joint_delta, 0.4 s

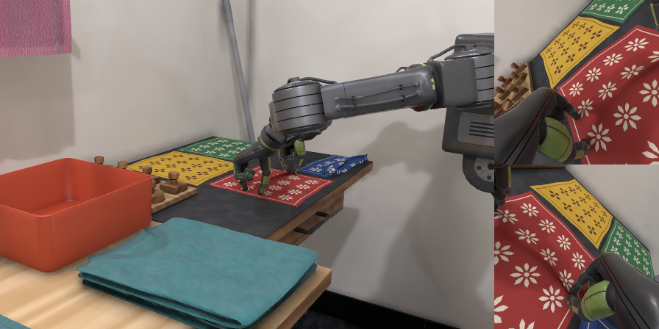R joints 73 24 -91 90 41 -64 66, 552 -35 774, -1 1 -100, 98 19 -1, 0, tips 15 36 124, 17 51 123, 7 45 63, -10 43 56, -22 42 51. L joints 77 44 -97 101 -138 58 -109, 542 172 775, 0 -1 -100, -100 5 0, 20, tips 16 -23 124, 16 -72 125, 7 -44 75, -10 -40 66, -21 -39 60. Torso joints 343. Base. Camera -176 1244 1201, 55 -79 -27, -82 -57 2

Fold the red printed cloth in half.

R497499498496496504501500t501509497i501498499m500500500r500500500l501499500 L496500498498497497501504t500503500i498497501m500500500r500500500l500500500 B500500500
